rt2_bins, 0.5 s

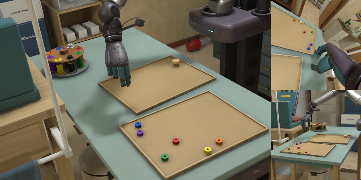R 617 177 915, 0 0 -100, 34 94 0, 29, tips 15 25 124, 24 69 125, 6 69 125, -10 41 66, -21 39 60. Base. Camera 1058 1156 1501, -38 -77 -51, -87 49 -10

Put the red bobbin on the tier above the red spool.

0 115 226 128 127 127 167 176 128 128 128 128 128 128 128 128 128 128 128 128 128 128 128 128 128 128
